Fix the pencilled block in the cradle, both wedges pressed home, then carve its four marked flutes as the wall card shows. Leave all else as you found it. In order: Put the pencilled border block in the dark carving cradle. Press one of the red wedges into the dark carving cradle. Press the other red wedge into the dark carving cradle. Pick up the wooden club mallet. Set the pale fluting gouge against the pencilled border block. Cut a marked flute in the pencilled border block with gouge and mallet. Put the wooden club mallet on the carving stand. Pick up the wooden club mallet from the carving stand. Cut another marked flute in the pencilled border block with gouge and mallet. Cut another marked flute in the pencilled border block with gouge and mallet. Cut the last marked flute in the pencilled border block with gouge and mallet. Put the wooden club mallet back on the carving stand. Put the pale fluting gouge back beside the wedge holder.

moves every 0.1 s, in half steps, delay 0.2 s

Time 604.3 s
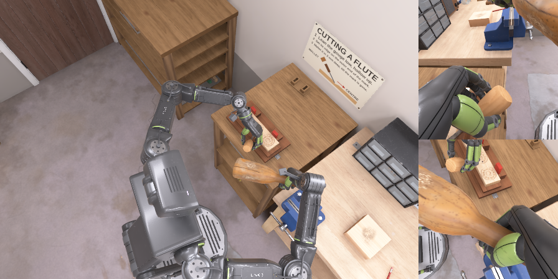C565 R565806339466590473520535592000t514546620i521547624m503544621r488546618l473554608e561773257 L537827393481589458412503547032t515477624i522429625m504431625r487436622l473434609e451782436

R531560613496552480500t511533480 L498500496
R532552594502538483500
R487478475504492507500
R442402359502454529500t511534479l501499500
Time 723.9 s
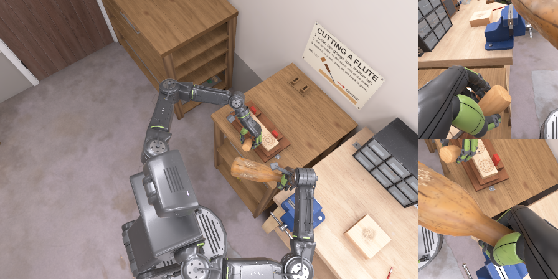C565 R562804338473590466528541587000t515547621i522549625m505543622r487547622l473547609e562766258 L535825393484591463412503547032t516477624i521429625m504430625r488435622l472434610e448780436

hold
hold
L500496496
L503498496
L503500496499498498500
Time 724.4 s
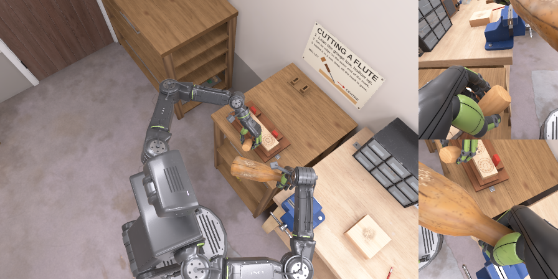C565 R562804339473590466528541587000t515547621i522549625m505543622r487547622l473547609e562766259 L535825393484591463412503547032t515476624i521429625m504430625r487434622l472434610e448780436

L503502496
L503502496
L501504497e509496500
L499506498
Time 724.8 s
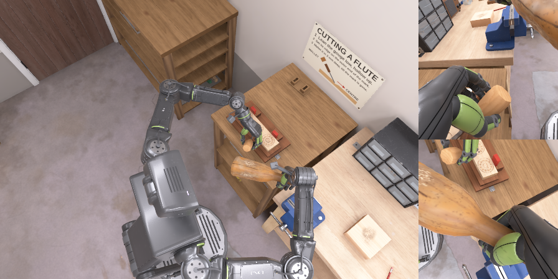C565 R562804339473590466528541587000t515547621i522549625m505543622r487547622l473547609e562766259 L536826393485591462411504546032t515476624i521429625m504430625r487434622l472434610e449780436

L499502498
hold
hold
R522528540505516493500
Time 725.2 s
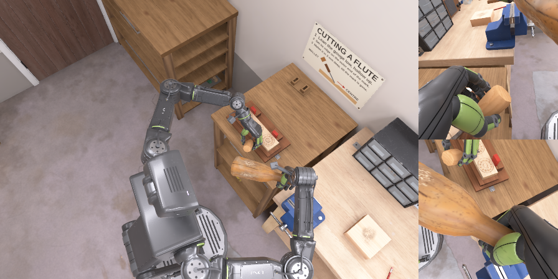C565 R562804339473590466528541587000t515547621i522549625m505543622r487547622l473547609e562766259 L536827393485591462411504546032t515476624i521429625m504430625r487434622l472434610e449780436

R544562585507534483500 L498498496
R553578610505542479500 L499500498
R541562596505536484500
R492486489505498504500i495464475
